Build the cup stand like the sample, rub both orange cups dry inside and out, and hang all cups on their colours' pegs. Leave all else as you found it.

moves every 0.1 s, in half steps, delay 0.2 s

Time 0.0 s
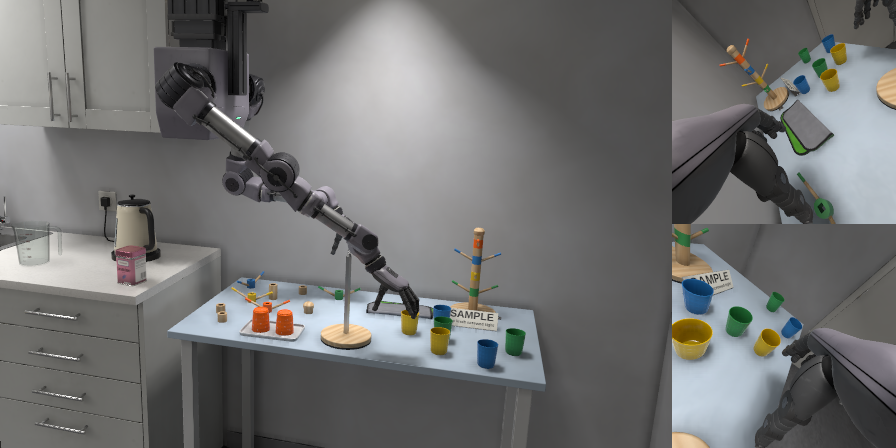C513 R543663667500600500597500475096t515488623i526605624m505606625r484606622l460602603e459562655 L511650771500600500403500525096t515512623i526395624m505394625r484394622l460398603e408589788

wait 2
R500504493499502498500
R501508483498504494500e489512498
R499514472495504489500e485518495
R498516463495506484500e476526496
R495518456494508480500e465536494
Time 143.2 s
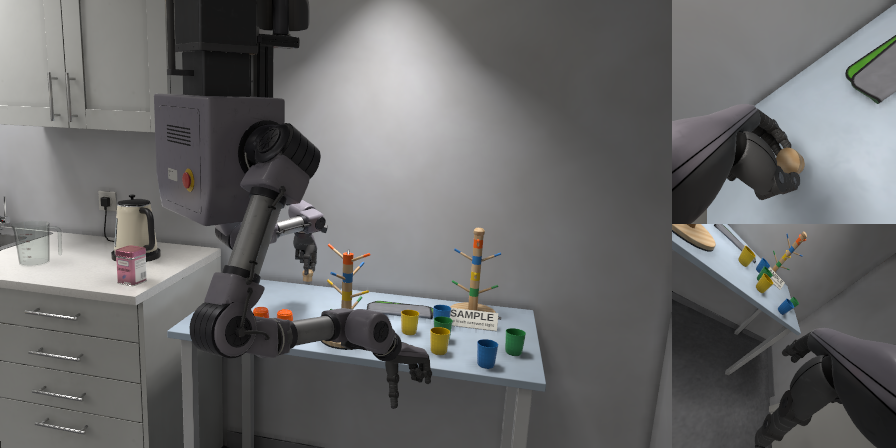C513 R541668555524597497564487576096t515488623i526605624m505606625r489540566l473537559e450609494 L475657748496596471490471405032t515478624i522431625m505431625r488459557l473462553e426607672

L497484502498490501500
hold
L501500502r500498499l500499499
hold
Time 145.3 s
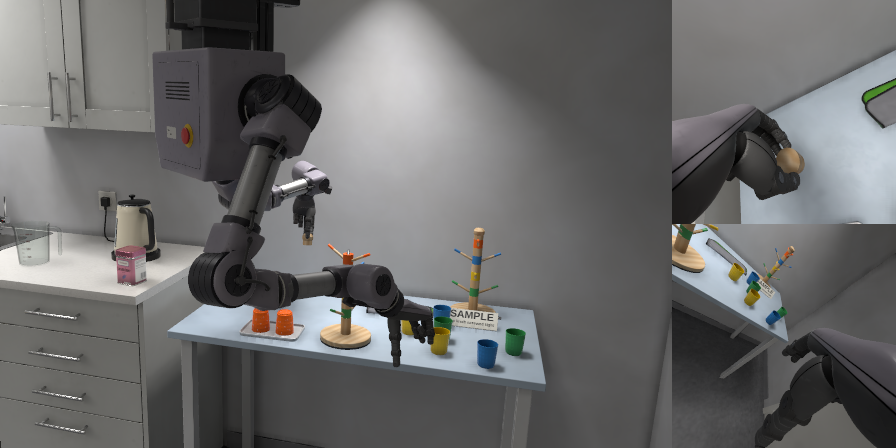C513 R541642555524597497564487576096t515488623i526605624m505606625r489540566l473537559e450583493 L474626749498595470500470405032t515478624i522431625m505431625r488457555l472460550e427580674

R500476500e499466506 L500476500e501466497
R500490500
hold
hold
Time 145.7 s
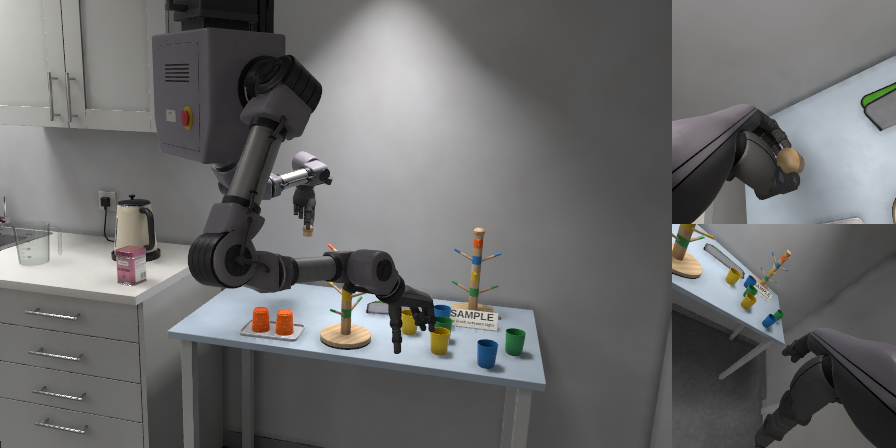C513 R541636555524597497564487576096t515488623i526605624m505606625r489540566l473537559e449576494 L474620749498595470500470405032t515478624i522431625m505431625r488457555l472460550e427573673

hold
hold
B498500498
B488498487
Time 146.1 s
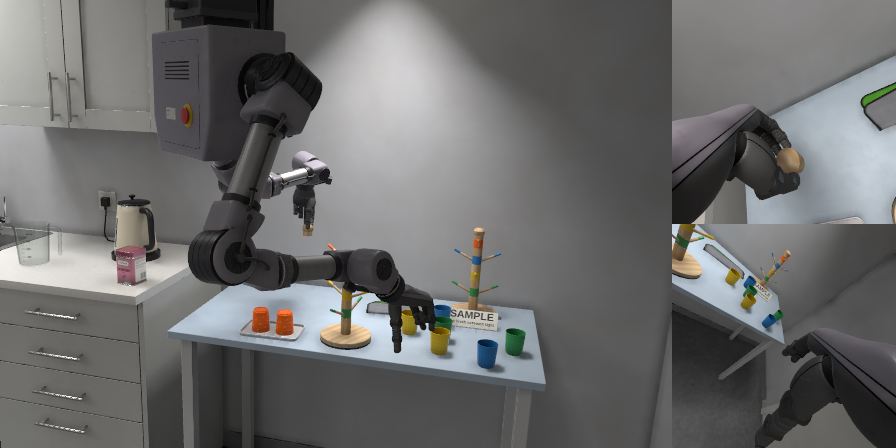C513 R541636555524597497564487576096t515488623i526605624m505606625r489540566l473537559e450576494 L474620749498595470500470405032t515478624i522431625m505431625r488457555l472460550e427574673

B473494471
B458491456
B451490448
B453491450
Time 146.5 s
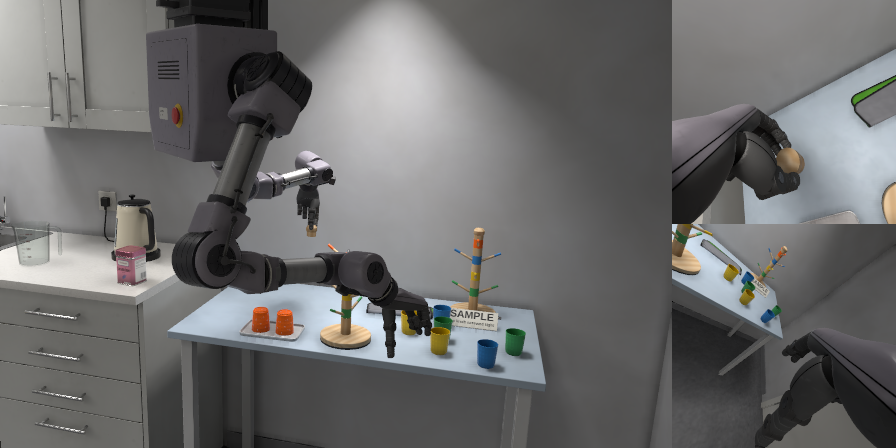C513 R531636536523597495570487570096t515488623i526605624m505606625r489540566l473537559e437576486 L482620735496595470492470405032t515478624i522431625m505431625r488457555l472460550e428573666

B463493461
B479496477
hold
hold
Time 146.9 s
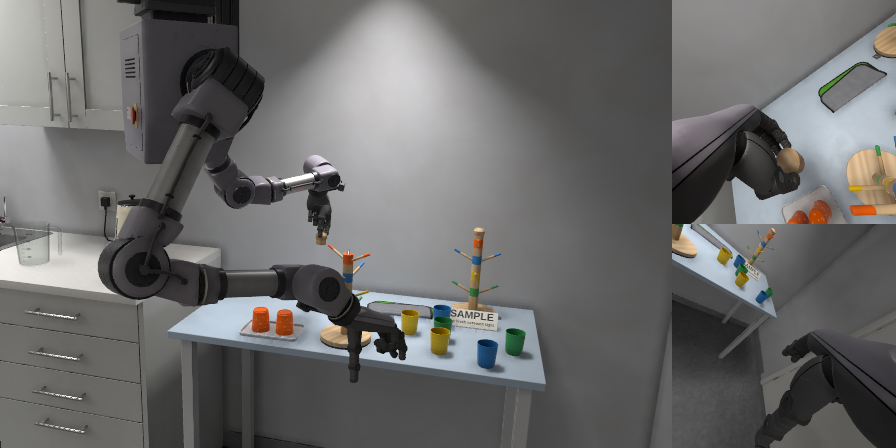C513 R517636516523597493577487563096t515488623i526605624m505606625r489540566l473537559e416576474 L487621719492595471483470406032t515478624i522431625m505431625r488457555l472460550e428574654

hold
hold
hold
hold
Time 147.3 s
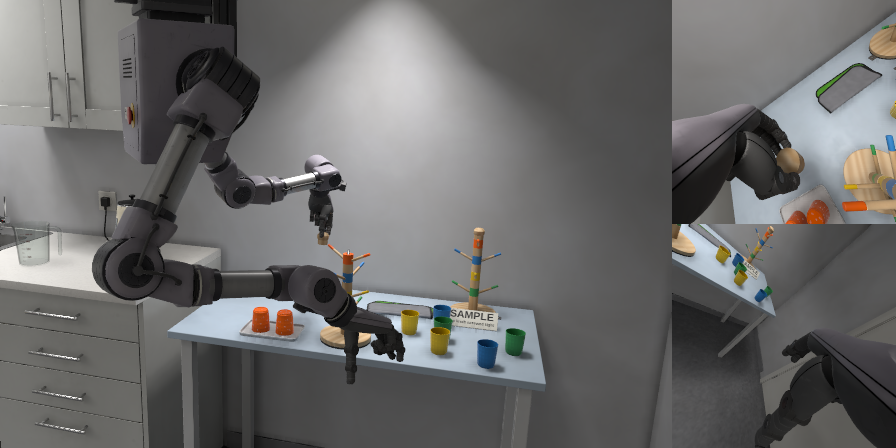C513 R518636517523597493577487563096t515488623i526605624m505606625r489540566l473537559e416576474 L488620720493595471483470406032t515478624i522431625m505431625r488457555l472460550e428574654

L519482485500488500500
L536464467501474502500
L553454446504462502500
L556456432504454502500
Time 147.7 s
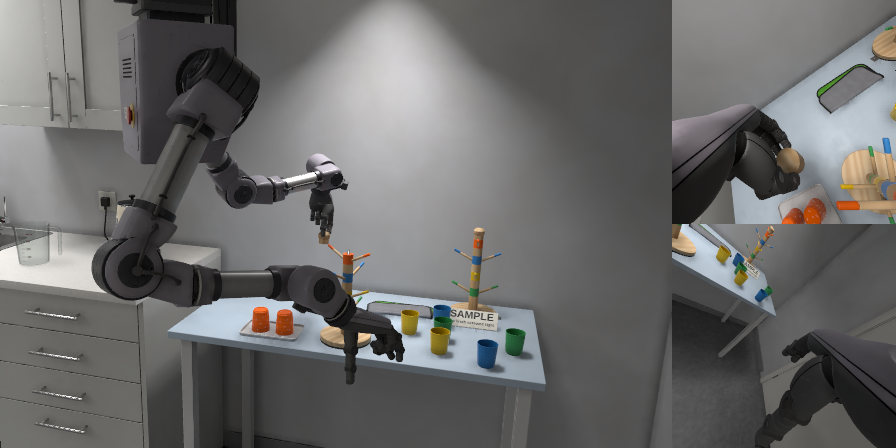C513 R518636517523597493577487563096t515488623i526605624m505606625r489540566l473537559e416576474 L492617717495595470491470405032t515478624i522431625m505431625r488457555l472460550e431573652

L550464415506448501500
L538474404508446502500
L522488405508450502500
L511496414507456500500
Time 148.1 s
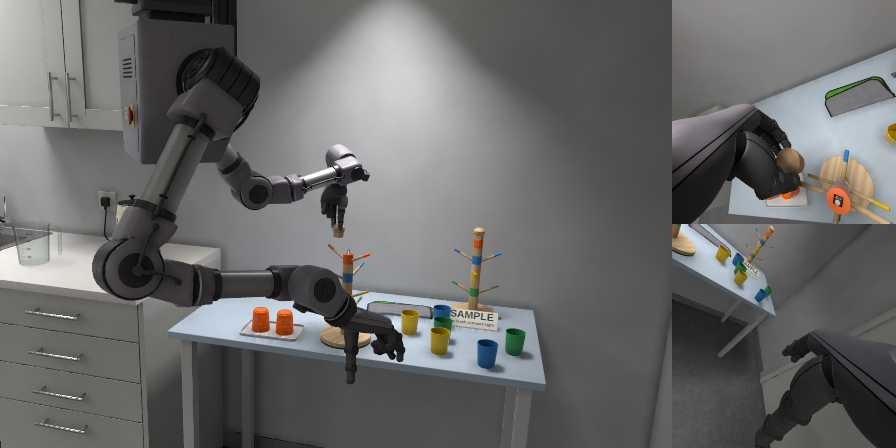C513 R518636517523597492577487563096t515488623i526605624m505606625r489540566l473537559e416576474 L502609701504597475525475407032t515478624i522431625m505431625r488457555l472460550e443573639

L500502438506470498500
L495504460504482499500
L496502479503490501500
hold
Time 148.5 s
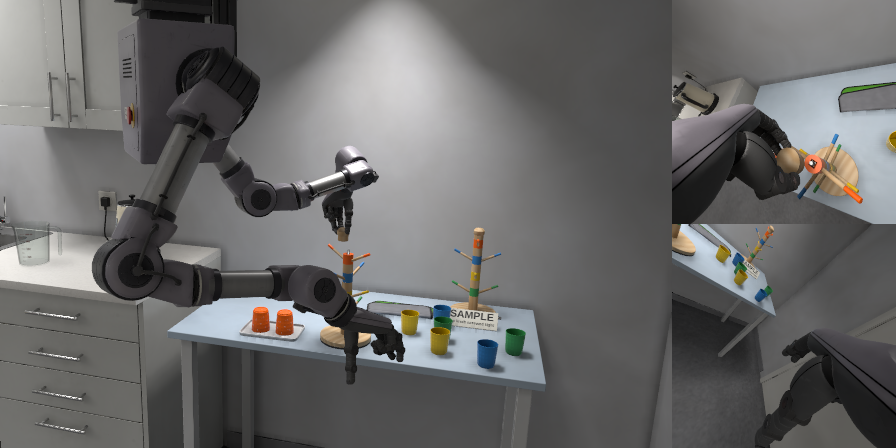C513 R518636517523597492577487563096t515488623i526605624m505606625r489540566l473537559e416576474 L503609687510598482547479414032t515478624i522431625m505431625r488457555l472460550e445575627

L499500498
L500500500498500501500
L500500500
hold
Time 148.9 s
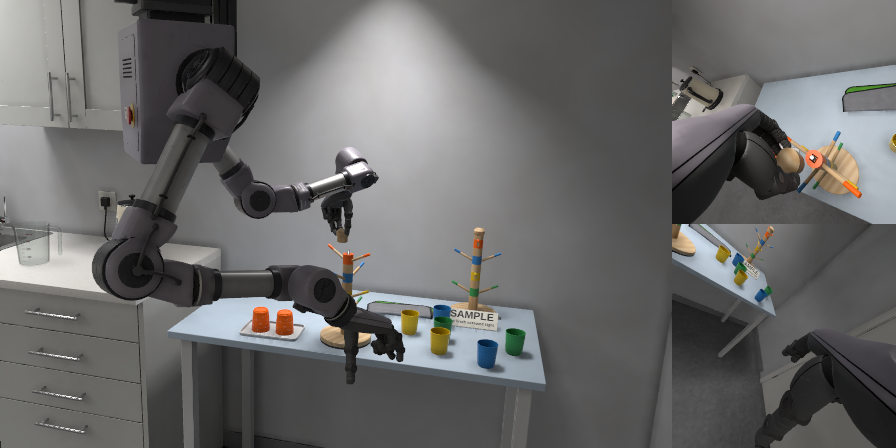C513 R518636517523597493577487563096t515488623i526605624m505606625r489540566l473537559e416576474 L503609686510598482548479415032t515478624i522431625m505431625r488457555l472460550e445575627

hold
hold
L510508505
L519516511
L523522514499500498500
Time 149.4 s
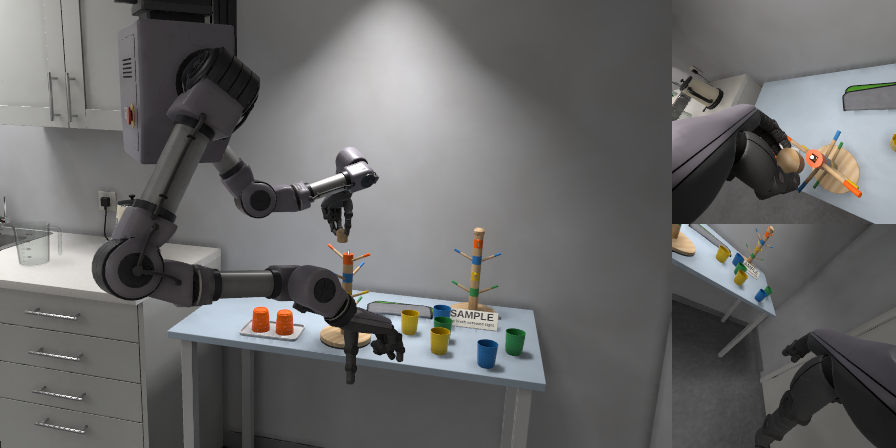C513 R518636517523597493577487563096t515488623i526605624m505606625r489540566l473537559e416576474 L504609686510598482548479415032t515478624i522431625m505431625r488457555l472460550e446575627

L520526513
L513526508
L508522505
L503516501
